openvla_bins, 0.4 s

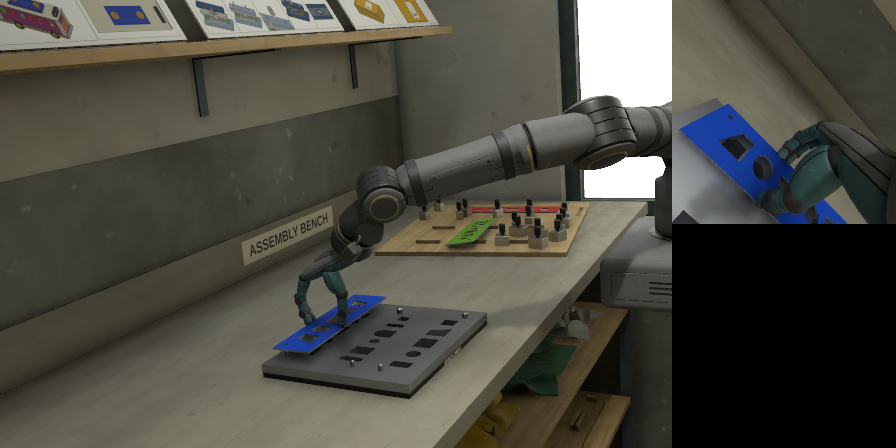R -17 141 1186, 9 97 21, -85 -3 52, 44, tips 12 10 105, 17 66 106, 3 68 105. Base. Camera 433, -10 -97 -21

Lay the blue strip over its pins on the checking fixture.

129 130 128 128 128 128 95 128 128 128 128 128 128 128 128 128 128 128 128
